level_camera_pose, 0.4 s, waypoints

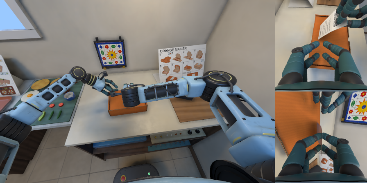R -51 424 388, -11 66 74, -11 -75 65, 0, tips 19 -3 129, 19 6 130, -19 5 130, -19 -5 130. L -150 452 419, 69 70 17, 24 0 -97, 8, tips 19 12 131, 19 -12 131, -19 -12 131, -19 11 131. Base. Head -8 48. Camera 584, 0 74 67, 100 0 0
R487606347489566574489425565000t500500500i500500500m500500500r500500500 L463613355569570517524500403008t500500500i500500500m500500500r500500500 B500500500 E500500

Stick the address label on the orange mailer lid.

R488618341487552584492415552000t500524484i500463470m500464469r500535471 L476615358568571517525500403008m500499500
